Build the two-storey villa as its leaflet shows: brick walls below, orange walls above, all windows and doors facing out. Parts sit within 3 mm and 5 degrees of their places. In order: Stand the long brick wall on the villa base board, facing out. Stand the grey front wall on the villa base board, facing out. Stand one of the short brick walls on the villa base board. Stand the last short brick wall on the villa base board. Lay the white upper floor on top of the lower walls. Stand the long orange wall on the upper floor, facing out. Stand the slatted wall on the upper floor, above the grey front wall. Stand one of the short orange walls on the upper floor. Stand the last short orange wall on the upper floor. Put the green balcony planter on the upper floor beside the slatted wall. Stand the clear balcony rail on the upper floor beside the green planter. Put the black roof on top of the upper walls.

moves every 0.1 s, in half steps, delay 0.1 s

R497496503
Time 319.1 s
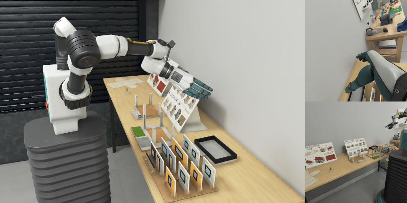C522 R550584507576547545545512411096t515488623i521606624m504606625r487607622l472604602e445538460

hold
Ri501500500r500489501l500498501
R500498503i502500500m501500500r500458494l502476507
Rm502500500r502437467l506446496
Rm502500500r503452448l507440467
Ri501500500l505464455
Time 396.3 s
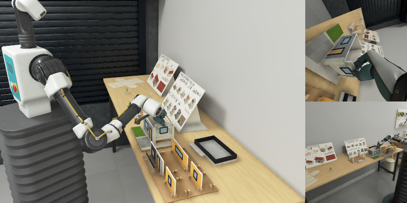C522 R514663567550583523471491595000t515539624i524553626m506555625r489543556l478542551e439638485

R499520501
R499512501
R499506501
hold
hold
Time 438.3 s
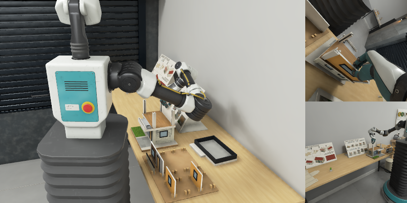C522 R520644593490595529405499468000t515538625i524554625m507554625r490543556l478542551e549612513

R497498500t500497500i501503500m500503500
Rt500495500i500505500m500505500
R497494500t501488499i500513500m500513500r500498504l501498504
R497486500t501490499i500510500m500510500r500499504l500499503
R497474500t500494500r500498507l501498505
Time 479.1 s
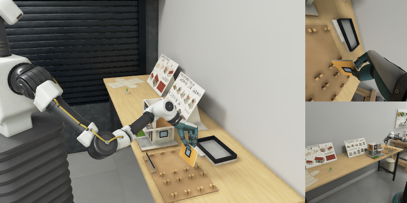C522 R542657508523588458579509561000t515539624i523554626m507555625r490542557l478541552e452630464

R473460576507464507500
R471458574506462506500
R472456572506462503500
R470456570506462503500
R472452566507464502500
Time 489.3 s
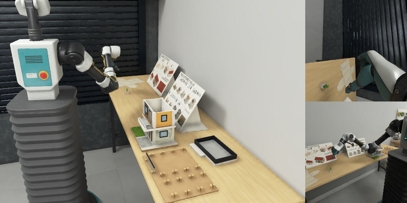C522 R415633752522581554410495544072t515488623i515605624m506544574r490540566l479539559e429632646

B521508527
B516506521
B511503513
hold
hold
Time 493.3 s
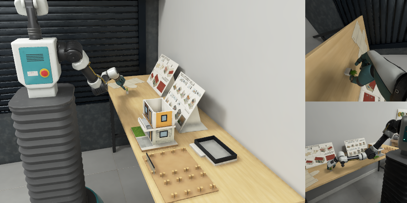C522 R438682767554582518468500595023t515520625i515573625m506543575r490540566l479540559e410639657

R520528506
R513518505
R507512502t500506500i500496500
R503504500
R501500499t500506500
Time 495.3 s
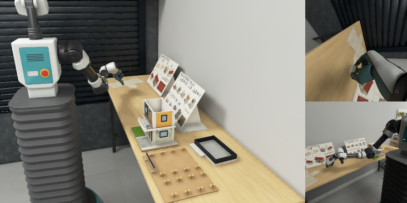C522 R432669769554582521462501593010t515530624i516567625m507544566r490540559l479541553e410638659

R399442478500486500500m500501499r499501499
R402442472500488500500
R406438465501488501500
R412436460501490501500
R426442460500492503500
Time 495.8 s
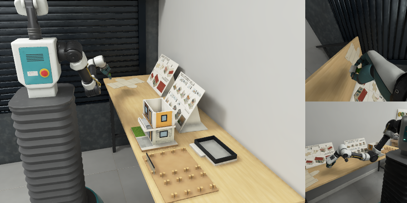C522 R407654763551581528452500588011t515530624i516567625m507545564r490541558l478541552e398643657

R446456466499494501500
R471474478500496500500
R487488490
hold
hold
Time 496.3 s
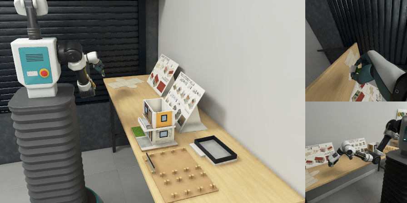C522 R398647757549582530448500586011t515530624i516567625m507545564r490541558l478541552e390644655

R499496499
hold
B497499499
B492498499
B485497498
B479496496
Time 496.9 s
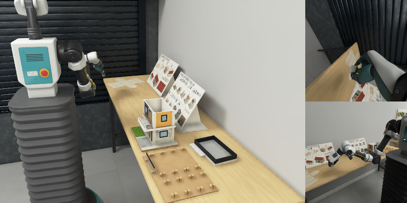C522 R398647757549582529449500586011t515530624i516567625m507545564r490541558l478541552e391644654

B472495495
B466493494
B461492493
B456491491
B451490491
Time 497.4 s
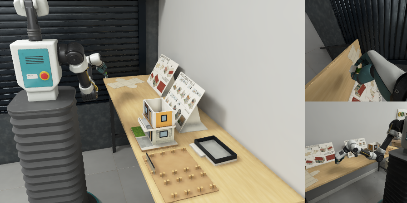C522 R407647741550582529450500587011t515530624i516567625m507545564r490541558l478541552e398645639

B445489490
B442489490
B438488489
B435487488
B430486487
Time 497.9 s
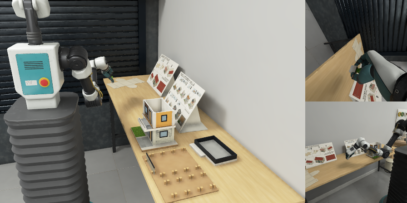C522 R424647713551582527453500588011t515530624i516567625m507545564r490541558l478541552e410644611

B428486487
B427486487
B425486486
B425486486
B423485486
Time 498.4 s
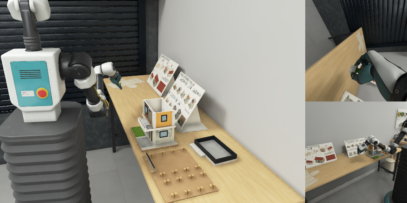C522 R444647674552582525458500591011t515530624i516567625m507545564r490541558l478541552e425644574

B424485487
B425485487
B426485486
B427486486
B431487487
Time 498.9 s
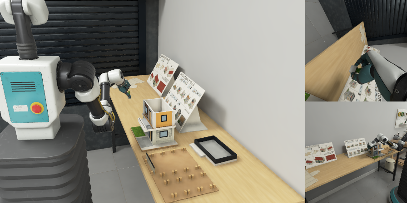C522 R463647633553582522462500592011t515530624i516567625m507545564r490541558l478541552e439644533

B433487488
B436487489
B440488489
B444489490
B448490491
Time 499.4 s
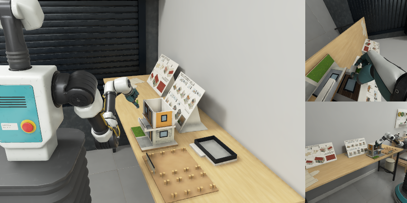C522 R477647596554582520466500594011t515530624i516567625m507545564r490541558l478541552e450644498

B454491492
B459492492
B464493493
B470494495
B476495496
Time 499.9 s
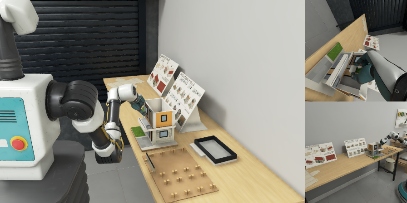C522 R487647570555582518469499595011t515530624i516567625m507545564r490541558l478541552e456644473

B483496497
B489497498
hold
hold
hold
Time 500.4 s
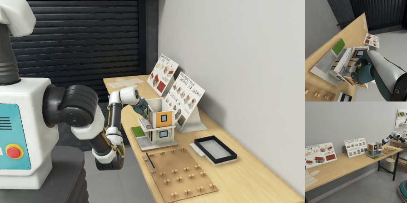C522 R490647561555582518470500595011t515530624i516567625m507545564r490541558l478541552e458644464

hold
hold
hold
R507510496
R513526499499500501500
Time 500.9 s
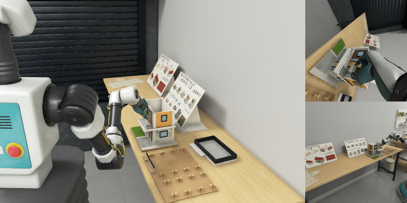C522 R490647562555582518470500595011t515530624i516567625m507545564r490541558l478541552e459644464

R518536499
R517530498500500503500
R511518495
R504504496
hold
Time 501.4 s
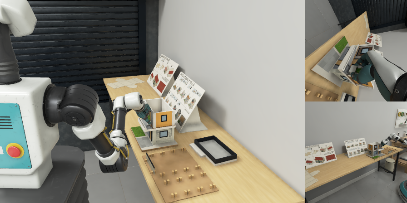C522 R494654562553583517470500595011t515530624i516567625m507545564r490541558l478541552e463645461

hold
R496498498
R497504500500498500500
R497508500
R499508499
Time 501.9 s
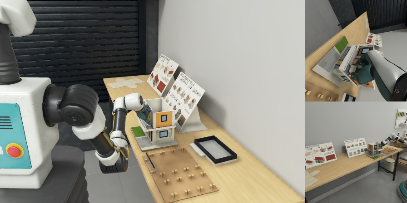C522 R494655562553583517469500595011t515530624i516567625m507545564r490541558l478541552e463645461

R497508497
hold
R496500498
R497498500
R499500499
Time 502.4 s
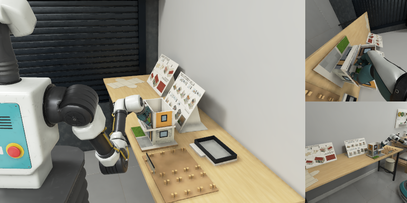C522 R494657562553583517469500595011t515530624i516567625m507545564r490541558l478541552e463646460

R499500499
hold
R497498497
R497500497
R497502497
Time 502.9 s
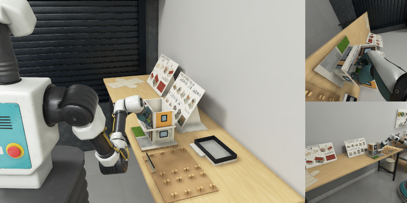C522 R494658562553583517469500595011t515530624i515567625m507545564r490541558l478541552e463646460

R499502499
R499496499t500505499i501493498r500501500
hold
hold
hold
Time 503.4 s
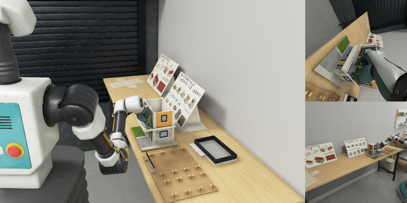C522 R494658562553583517469500595011t515530624i516567624m507545564r490542558l478541552e463646460

R497494497
hold
Rt500504499i500496499
Rt500501500i500499500
Rt500498500i500502500
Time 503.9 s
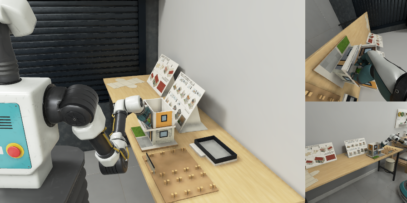C522 R494658562553583517469500595011t515530624i515567624m507545564r490542558l478541552e463646460

Rt500496500i500504500
Ri500503500
Rt500495500m500500502r500500501l500500501
Rt500496500i500500501m500499505r500500503l500500503
Rm500499507r500500504l500499503
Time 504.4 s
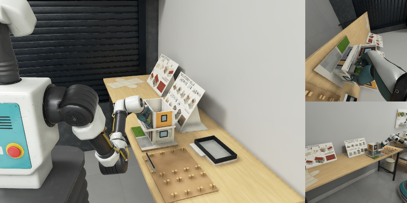C522 R494658562553583517469500595018t515524624i515571625m507544566r490542558l478541553e463646460

Ri500500501m500500506r500501504l500500503
Ri500501500m500500502r500500502l500500502
Rm500500502r500500502
Rl500500501
Rm500500502l500500501
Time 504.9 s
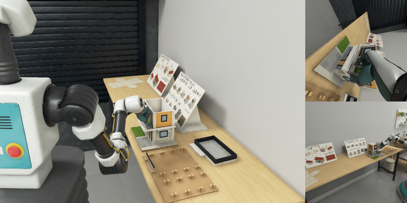C522 R494658562553583517469500595020t514523624i515572626m507543573r490542563l478541557e463646460

Rr500499501
R499494499
R499490499r500499501l501499501
R496480498r500499501
R496468498
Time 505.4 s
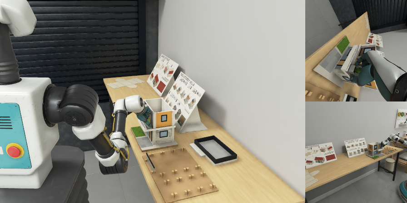C522 R494657562553583517469500595020t514522624i515572625m507543574r490541565l478540558e463646460

R493448498r500499501l501499501
R490430498499500499500
R485418495
R483414494
R485432493
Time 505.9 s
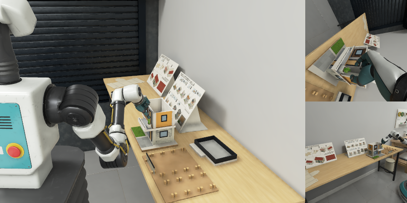C522 R492643562554583517469501595020t514522624i515572625m507543574r490540566l479539560e462643465

R489450491
R493472493
hold
hold
hold
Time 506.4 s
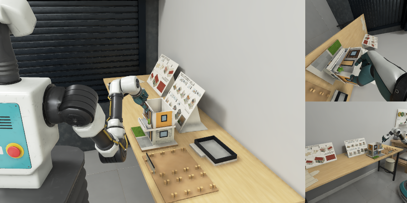C522 R490634561554583517469501595020t514522624i515572625m507543574r490540566l479539560e461640470

Rt500499500i500501500
Rt500493501i501508501m499500508
Rt500482502i501518502m498508528
Rt501473500i504526500m497535546
Rt501474498i506524497m500557539
Rt501483497i507514497m501551519
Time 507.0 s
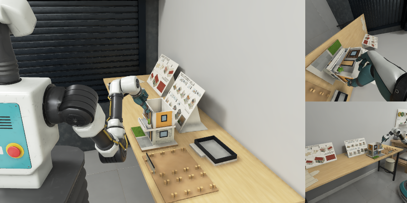C522 R490634561554583517469501595066t515500626i518596627m504564616r490540566l479539560e461640470

Rm503529503
Rt500498499m501511499
hold
R499494496501502501500t499509501i500490501m500490500
R502492490503508503500t500517501i500488501m500487500
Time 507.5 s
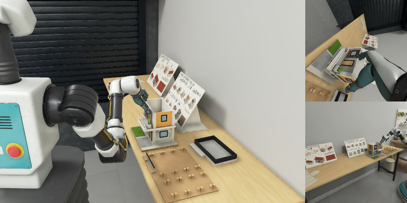C522 R490634561553583517469501595096t515489623i524605625m506606625r490540566l479539560e461640470

R506488480503516506500t500516501i500488500m500488500
R512482469503526509500t500513500i500489500m500488500
R516476459505534511500t500514500i500488500m500488500
R517474457507536513500t500514500i500488500m500488500
R517476457508536512500t500512500i500489500m500488500
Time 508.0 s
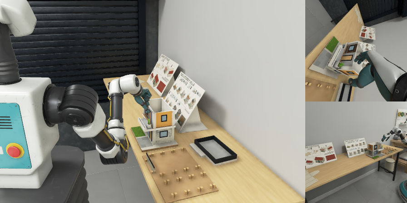C522 R493631554550586510489496599055t515513624i524583626m506584625r490540566l479539560e462641469

R515476458508536512500t500509500i500488500m500488500
R512478458508538512500t500509500i500488500m500488500
R512476458510538513500t500501500i500498500m500499500
R511480459511536512500t499500500i500497500m500498500
R509484461511536512500t500501500i500498500
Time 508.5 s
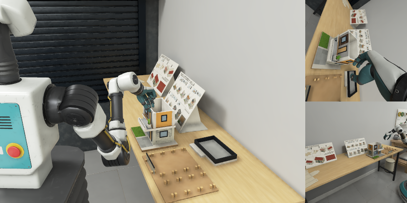C522 R497626543542591502522488597030t515525624i524569626m506570625r490540566l479539560e464642467

R506496463511536512500t501506499i500495499m500495499r500501498l500501498
R505510465511536514500t500501500i500498500m501500500r500501500l500501500
R502528468510534516500t500504499i500497499m500498499r500500499l500500499
R499548470508534517500t500499500i500501500m500501500r500500501l500500501
R499564473507534519500t500504499i500498499m500498499r500500499l500500499
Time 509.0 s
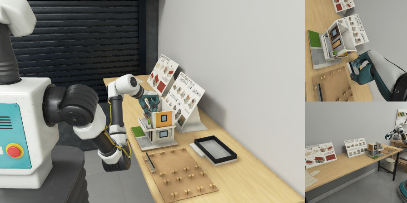C522 R498629535530595500552484584022t515529624i524564625m506567625r490541565l479539559e465644462

R496576473505534520500t500505499m500497500r500500497l500500497
R496580470507536519500l501500497
R496582467505536517500i500498500r500500497l501501498
R498584463507536516500t500495501i500502501m500501501r500500502l500499502
R498584460505536514500r500500502l500499504
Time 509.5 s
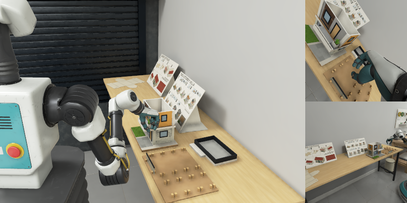C522 R498650527514599498577490563015t515533623i524562624m506564625r490540562l479540556e465650449

R498582455507538513500t500496501r500500502l500499503
R498580452505538511500r500500502
R501570455505534509500
R501552463504526507500
R499532476504516504500
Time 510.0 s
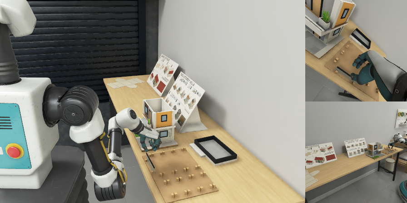C522 R498670516504600501593496536022t515528624i524565625m506565625r490540566l479539559e463653434

R499512490501508501500
hold
hold
hold
hold
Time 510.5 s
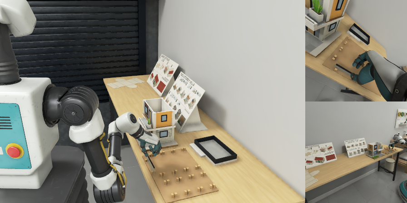C522 R498673514503600501595497531022t515528624i524565625m506565625r490540566l479539559e463654431

hold
hold
R499498501
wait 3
R497520500
R497540500
R497546500
R499534501
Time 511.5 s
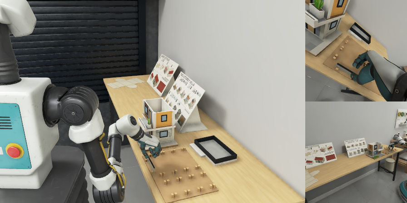C522 R498677514502600501595497531022t515528624i524565625m506565625r490540566l479539559e462654430

R499522499
R499516499t500505500i500495500m500495500
R497508500
Ri500495500m500495500
R499500501t500504500i500495500m500495500
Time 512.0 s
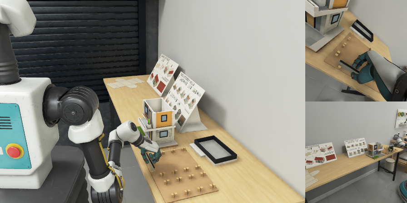C522 R498684514503600501595497531015t515532624i524561625m506562625r490540566l479539559e461654428

Ri500495500m500495500
Rt500504500i500495500m500494500
R497500500t500504500i500495500m500494500
Rt500504500i500495500m500495500
Rt500501500i500497500m500499499
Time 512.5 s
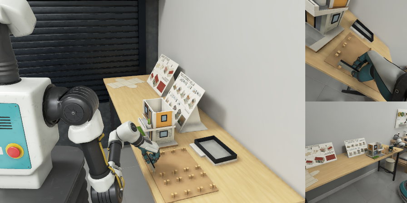C522 R498684515503600501595497531002t515537624i524554626m506554626r490540566l479539559e461654428

Rt500504498i499498498m500498498
Rt501509497i499497498m500496498r500500497l500501498
Rt501512496i498496498m499495498l501500497
Rr500500497l501501497
R499492499i499495498m499494497r500500497l501501497
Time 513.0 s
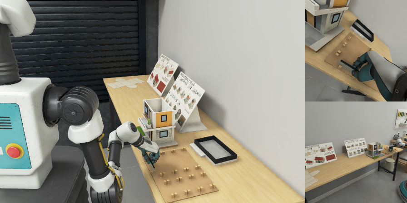C522 R498684514503600501595497531000t515539624i524553625m506552625r490540563l479539557e461654428

R497466500m500494497r500500497
R499438501r500500497l500500498
R497432503r500500497l500500498
R499446501
R497470500r500501498l500501498
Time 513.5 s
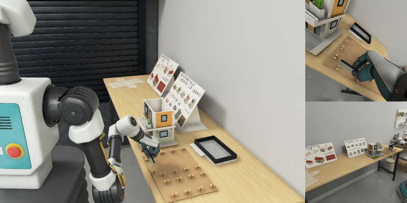C522 R498675515503600502595497531000t515539624i524552625m506552625r490540559l479540554e463654430

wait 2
Rr499501499l500501499
hold
R497494508
R494486522501502501500r500502499
R489472544503504503500
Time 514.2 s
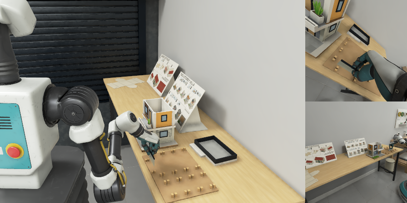C522 R498672515503600501595497531000t515539624i524552625m506552625r490542556l478542551e463654432

R480458566506508506500
R474446580506508506500
R471438583506506506500
R470436581506504506500
R470436579506504506500
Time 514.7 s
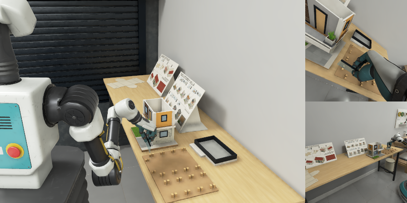C522 R493662531498600505596500526000t515539624i524552625m506552625r490543556l478542551e457650452

R473442584504502502500
R478456593500500497500
R481466599496498493500
R481470599495494491500
R479472594493492490500
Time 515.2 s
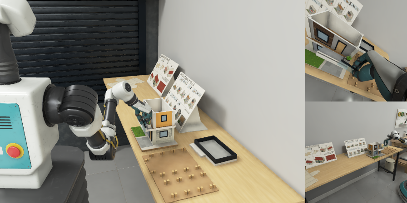C522 R487650554498600506597500525000t515539624i524552625m506552625r490543556l478542551e450638475

R480482586495492489500
R486500563497492491500
R498520532
R507524510
R506514497
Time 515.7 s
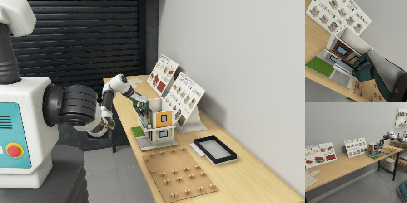C522 R484648573505600501595495531000t515539624i524552625m506552625r490543556l478542551e446625488

R500502497500500500500
hold
hold
hold
hold
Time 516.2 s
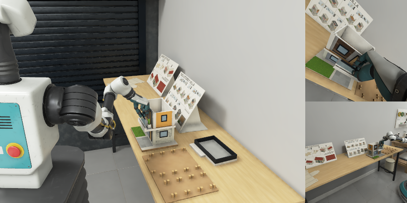C522 R485651573505600501595495531000t515539624i524552625m506552625r490543556l478542551e446626488

R499496496
R500496494
hold
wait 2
R496498498
R496502498
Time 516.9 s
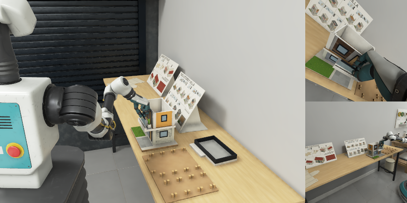C522 R485651573505600501595495531000t515539624i524552625m506552625r490543556l478542551e446626488

R497508497
R497508497
R499506499
R499502499
R499502499
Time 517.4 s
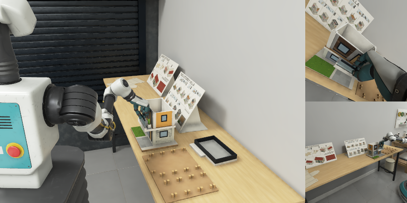C522 R485653573505600501595495531000t515539624i524552625m506552625r490543556l478542551e446627487

hold
R497500497
R497500497
R497500497
R499500499
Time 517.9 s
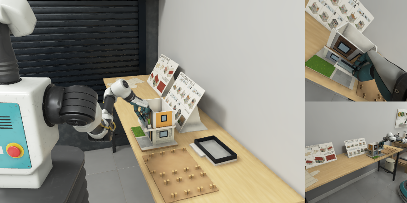C522 R485654573505600501595495531000t515539624i524552625m506552625r490543556l478542551e446627487

R499502499
R497502497
R497502497
hold
R499500499499500499500
